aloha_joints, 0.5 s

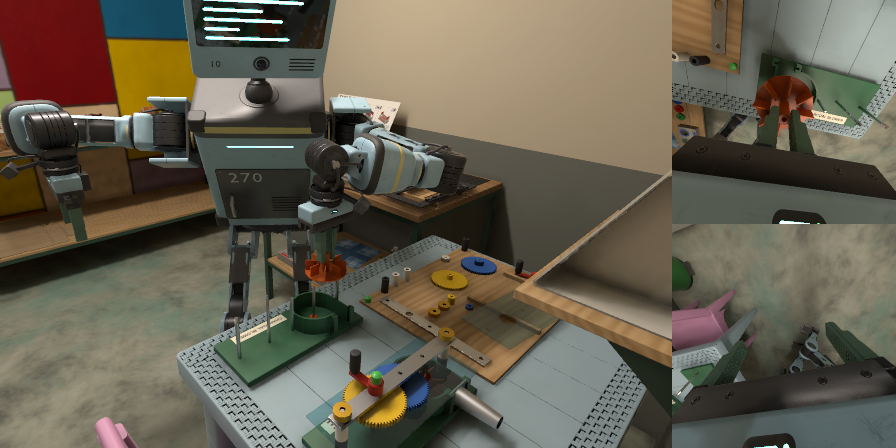R joints 143 81 -100 125 -81 97 -82, 393 -389 932, 1 0 -100, -81 -58 -1, 110. L joints 115 37 -76 109 88 -102 -70, 483 153 896, -1 0 -100, 62 -79 -1, 15. Torso joints 338. Base. Camera 1263 96 1308, -91 9 -40, 9 100 2
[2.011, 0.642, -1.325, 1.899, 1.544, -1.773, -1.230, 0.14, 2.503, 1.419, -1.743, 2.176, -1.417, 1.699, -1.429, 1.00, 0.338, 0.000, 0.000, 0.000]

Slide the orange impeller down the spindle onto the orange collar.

[1.981, 0.572, -1.361, 1.852, 1.487, -1.727, -1.216, 0.08, 2.504, 1.420, -1.742, 2.176, -1.416, 1.699, -1.430, 1.00, 0.337, 0.000, 0.000, 0.000]
